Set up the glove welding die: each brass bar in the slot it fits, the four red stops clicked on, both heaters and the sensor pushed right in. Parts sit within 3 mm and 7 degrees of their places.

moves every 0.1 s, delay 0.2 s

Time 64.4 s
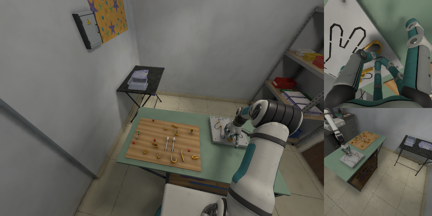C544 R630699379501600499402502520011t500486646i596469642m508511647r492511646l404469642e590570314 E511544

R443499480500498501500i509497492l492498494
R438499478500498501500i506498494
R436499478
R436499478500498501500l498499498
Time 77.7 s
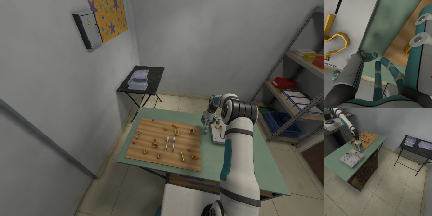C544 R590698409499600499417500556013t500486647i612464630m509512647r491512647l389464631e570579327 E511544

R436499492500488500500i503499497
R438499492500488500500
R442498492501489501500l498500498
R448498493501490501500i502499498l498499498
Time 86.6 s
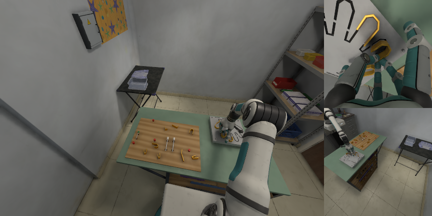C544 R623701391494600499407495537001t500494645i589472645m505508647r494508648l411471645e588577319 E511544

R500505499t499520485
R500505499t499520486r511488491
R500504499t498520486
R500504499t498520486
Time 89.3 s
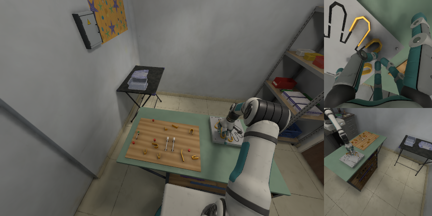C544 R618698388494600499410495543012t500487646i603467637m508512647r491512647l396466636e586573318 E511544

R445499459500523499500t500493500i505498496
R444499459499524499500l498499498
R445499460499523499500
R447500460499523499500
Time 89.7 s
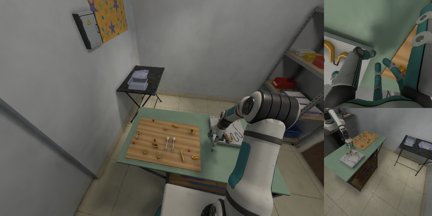C544 R596698372497600501429497570026t500478647i612463630m512517647r488517647l388464630e576559311 E511544

R450500462499522499500
R454499466499519500500
R462499471499516500500
R470499476499514500500
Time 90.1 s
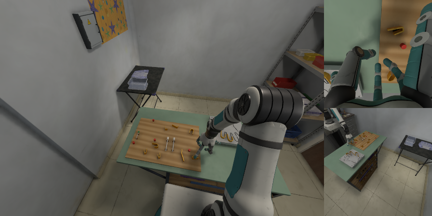C544 R573698355500600501456499590028t500478647i613463629m513518647r487518647l387463629e564549304 E511544

R478501483499510500500
R486504489499506501500
R493505493500503501500
R497506496500502500500
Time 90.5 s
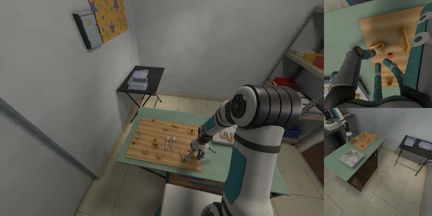C544 R560699346501600500473500596028t500478647i613463629m513518647r487518647l387463629e556545300 E511544

hold
hold
R501499499
hold
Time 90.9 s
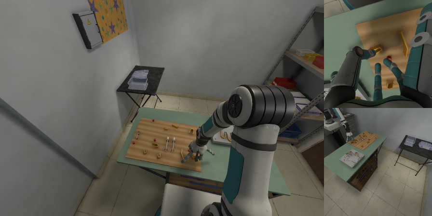C544 R559701345501600500476500597028t500478647i613463629m513518647r487518647l387463629e555546301 E511544

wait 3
R501500498
R501503498
R501510498
R500516498500499501500
R500519498
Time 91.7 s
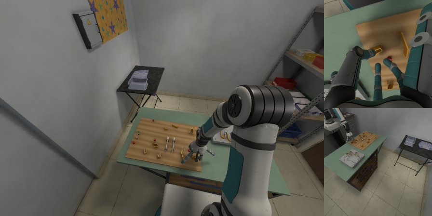C544 R559702345500600500476500597028t500478647i613463629m513518647r487518647l387463629e555546302 E511544

R501519499
R501513499
R501507499t500502500m499498500r501498500
R501503498t500505500m497496500r503496500
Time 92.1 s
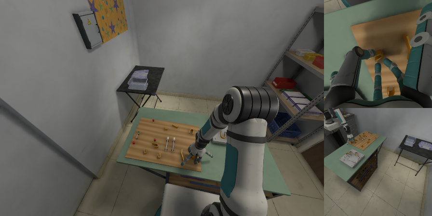C544 R559711344500600499475500597028t500478647i613463629m513518647r487518647l387463629e556552309 E511544

R501501498t500505500m497496500r503496500
R500500499t500505500m496495500r504495500
Rt500505500m496495500r504495500
Rt500501500m496495500r504495500
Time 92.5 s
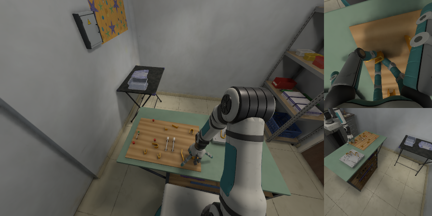C544 R559712344500600500475500597020t500482647i613463629m511515647r489515647l387463629e556553310 E511544

R501499499t500505497m498496497r503496497
Rt500513492i497501502m494490493r506490493l505502504
Rt500521486i494502505m491486488r509485488l506502505
Rt500522486i492503507m491485489r509484488l506502505
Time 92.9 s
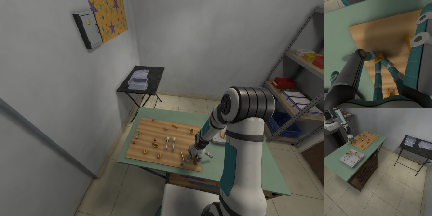C544 R559712344500600500475500597015t500483647i612463629m508512647r492513648l387463629e556553310 E511544

Ri494502505l506502505
R501497499i497501503l506502505
R501493499i498501502m493485491r507484490l506502504
R501484499l506502504
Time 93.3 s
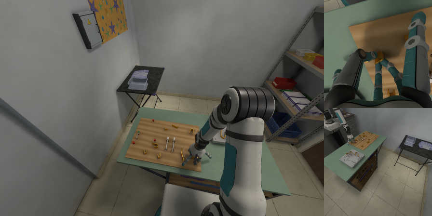C544 R559712344500600500475500597012t500484646i602467638m507511646r493512646l395466635e556553310 E511544

R501474499500501500500i498501501l506502504
R506469502500504500500r506483490l507502504
R515471507500509500500m493485490l507502504
R528479514500516500500l507502504
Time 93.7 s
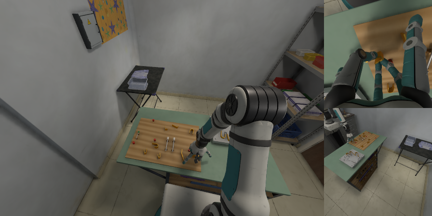C544 R559704344500600500477500597012t500484646i598468641m507511646r493512646l402468640e556549305 E511544

R542489521500524500500m494485490l506502503
R551496526500530500500
R556499529500533500500
R558499530500534499500r505482490
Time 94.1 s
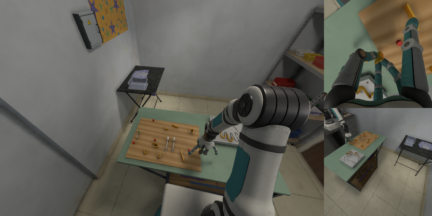C544 R574696352499600500506500600012t500484646i595469643m507511646r493512646l410470645e561546300 E511544

R558499529500534499500
R557499529500534499500
R558499529501534499500m495484491r505482489
R557499529501534499500
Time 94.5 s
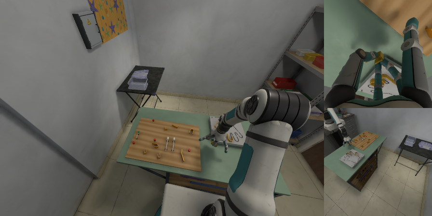C544 R599697366499600499556501583012t500484646i595469643m507511646r493512646l411471645e573553306 E511544

R556499529501533500500
R552499527500531500500
R547499524500529499500
R540499521501524499500m496484491r504482489
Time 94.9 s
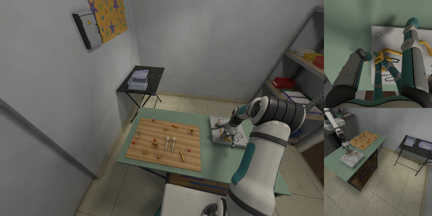C544 R624697379499600500590501545012t500484646i595469643m507511646r493511646l411471645e585565312 E511544

R533498517501519499500
R525498512500515499500
R516499508500510499500t500522486m496484491r503481489
R509499504501506499500
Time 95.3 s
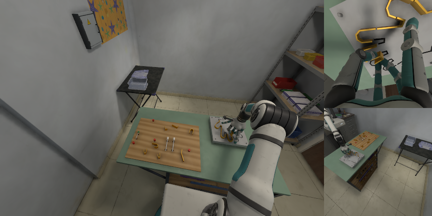C544 R640696388500600500599500511012t500484646i595469643m507511646r493511646l411471645e593577316 E511544

R504498502501503500500
R501499500
hold
R500499499m497484492r502481490
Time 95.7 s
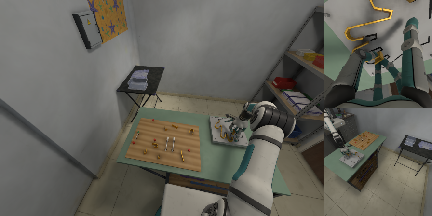C544 R644696390500600500600500503012t500484646i595469643m507511646r493511646l411471645e596581317 E511544

hold
hold
hold
hold
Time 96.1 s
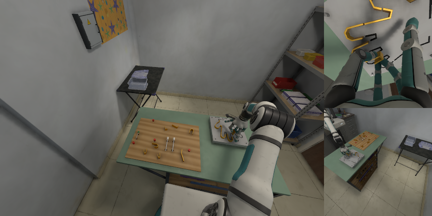C544 R644697390500600500600500503012t500484646i595469643m507511646r492511646l411471645e596581317 E511544

Rm498484492
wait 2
R500499499500501500500
R501501500500503500500
R501503500m499484492r501481490
R500504499
R500504499
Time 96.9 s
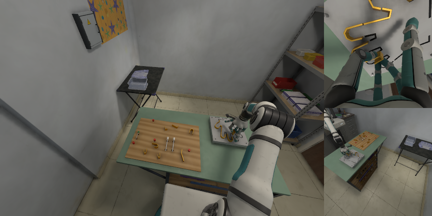C544 R645697390500600500600500501012t500484646i595469643m507511646r492511646l411471645e596582317 E511544

R500504499
R499504499
R499504499
R499505499
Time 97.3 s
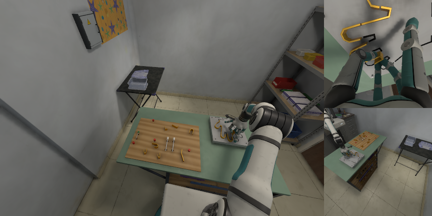C544 R645699390500600500600500500012t500484646i595469643m507511646r492511646l411471645e596583318 E511544

R500505499t500523485m500484492r500481490
R500504499
R500504499
R500504499
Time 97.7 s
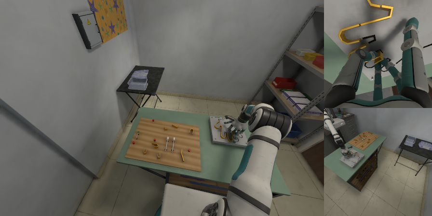C544 R645702390500600500600500500012t500484646i595469643m507511646r492511646l411471645e597585318 E511544

R499504499
R499504499
R500505499m501484492
hold
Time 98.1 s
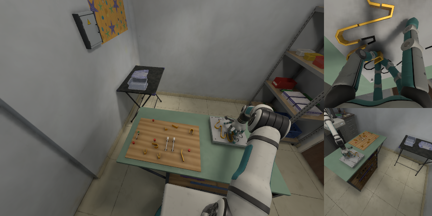C544 R645704390500600500600500500012t500484646i595469643m507511646r492511646l411471645e597586319 E511544

hold
hold
hold
Rm502484493r499481491
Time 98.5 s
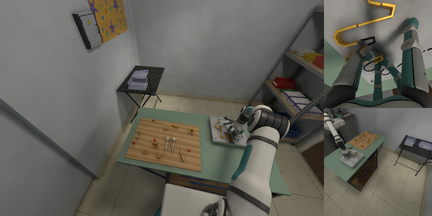C544 R645705390500600500600500500012t500484646i595469643m508511646r492511646l411471645e597587319 E511544

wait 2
Rt500516491i503499498m498491496r502489494
R500499499t500504498i501500499m500497499r500497499
Rt500499500i501500500m501500500r499500500
Rm501500500r499500500
Rt500500499i502499499m501500499
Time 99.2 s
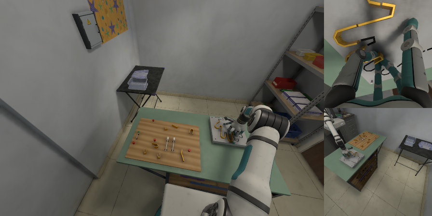C544 R645705390500600500600500500014t500483647i593470644m507512647r492512647l411471645e597587319 E511544

R499498499t500500499m501501499r499500499
R499494499t500498499i504499498m503503499r497503499l496499498
R499490499i503499498m503503500
R499484499r497503500
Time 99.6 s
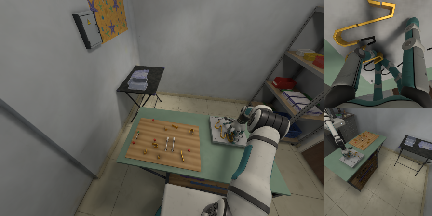C544 R645705390500600500600500500017t500481647i595469643m508513646r491513646l411471645e597587319 E511544

R496482500500499500500i507498495r499501501l491497495
R486487502500494500500t500501501i508497494l488496492
R475495504500488500500t500500501i514495488m500500501l481494486
R460497508500480500500t500504501m498497501r502497500
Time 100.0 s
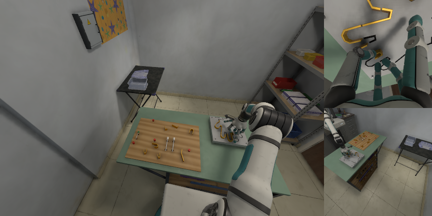C544 R643699391500600500600500502023t500480646i600468640m511515646r488516646l404469642e596583318 E511544

R448499509500475500500t500505500r503496500
R441499511500472500500t500503499m499498499r502498499l497499497
R439499511500470500500t500509495i498501502m495493496r505493496l502501502
R439499511500469500500t500501499i501500500m499498499r501499499l499500500
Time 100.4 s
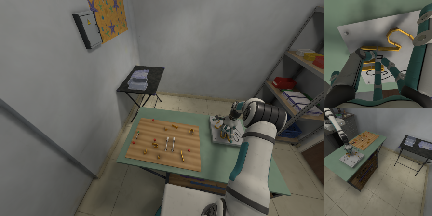C544 R624698394500600500594500534017t500484647i612464630m510513647r490513647l388464630e588577319 E511544

R439499511500470501500t500505498i498501502m497496498r503496498l500500501
R440499511500471501500t500507497i494502505m496494497r504495497l505501504
R443499510500472500500t500510495i494502505m495493495r505493496l506502505
R448499509500474500500t500506497i494502505m496495497r504495497l506502505
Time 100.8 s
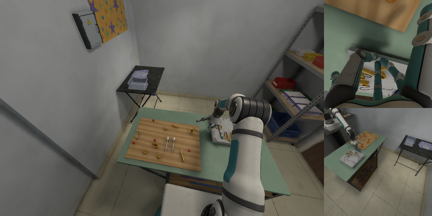C544 R597698400500600500568500573008t500488644i611464631m507510645r493510645l387464630e575573322 E511544

R455499508500478501500t500492505i505498495m502505503r498505503l495499496
R463499507500482501500l494498495
R471499505500485501500
R480501503501490501500
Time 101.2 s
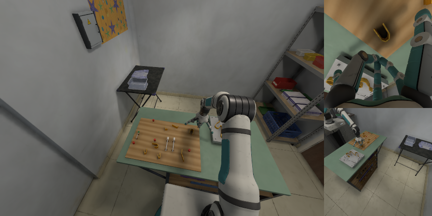C544 R575698404500600500537500593004t500491644i608465633m507508645r493508644l391465632e564572325 E511544

R488504501501494500500
R494505500500497500500
R497505500500498501500
hold
